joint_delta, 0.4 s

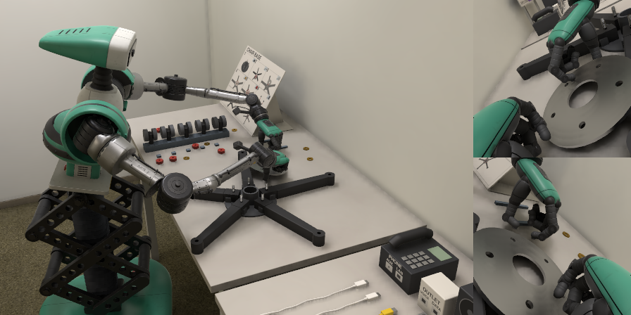R joints 68 31 -57 79 81 -48 -18, 637 -32 12, 3 29 -96, 63 74 24, 18, tips 17 23 107, 17 69 107, 6 44 75, -10 40 67, -19 34 62. L joints 82 38 -74 67 114 -51 -44, 648 115 14, -4 -27 -96, -54 82 -21, 17, tips 17 -24 106, 17 -69 108, 6 -44 74, -10 -40 66, -19 -33 62. Torso joints 166. Base. Camera 356 -1684 954, 8 88 -46, 99 -11 -3

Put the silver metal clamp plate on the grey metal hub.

R468529496564430579503499t500501500i500500500m500501500r500500500l501500500 L500500500500500500500499t500500500i500500500m500500500r500500500l501500500 B500500500
